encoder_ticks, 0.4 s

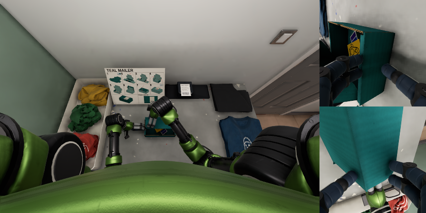R joints -41 -6 122 -3 -89 -132, 328 62 183, -29 32 -90, -95 -2 30, 46, tips 0 -32 146, 12 32 147, -12 31 146. L joints 9 -22 110 12 -90 -98, 315 125 59, 2 -79 -61, -1 61 -79, 28, tips 0 22 146, 12 -23 147, -12 -23 147. Torso joints 719. Base. Head 0 65. Camera 91 0 903, 43 0 -90, 0 -100 0
1587,1985,3442,2011,1030,548,46,0,-32,146,12,32,147,-12,31,146,2155,1794,3304,2189,1029,932,28,0,22,146,12,-23,147,-12,-23,147,719,0,0,2048,2049,2785

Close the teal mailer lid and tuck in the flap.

1522,1925,3456,1907,1145,581,45,0,-32,146,12,31,147,-12,31,146,2151,1795,3299,2183,1032,936,12,0,23,146,12,-12,144,-12,-13,145,719,0,0,2048,2049,2783
